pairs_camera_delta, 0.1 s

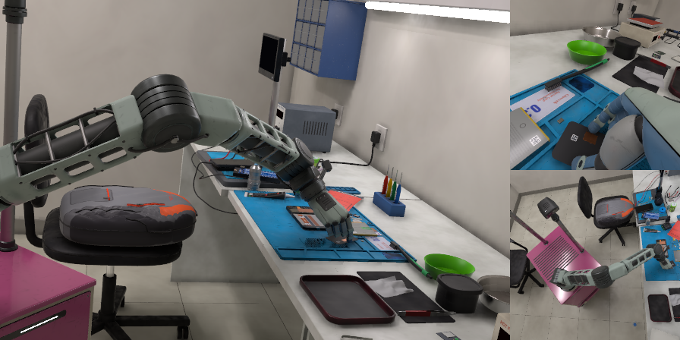R 209 154 1523, 30 82 49, 53 29 -80, 21, tips 12 13 105, 13 57 106, 6 37 56, -8 35 50, -18 34 45. Camera 521, 13 -96 -25

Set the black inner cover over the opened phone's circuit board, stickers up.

position x=+1 y=-3 z=-1 grip=-15 thumb thumb_x=+1 thumb_y=+7 thumb_z=-1 index index_x=+0 index_y=-6 index_z=-1 middle middle_x=+0 middle_y=+0 middle_z=+1 ring ring_x=+0 ring_y=+0 ring_z=+0 little little_x=+0 little_y=+0 little_z=+0
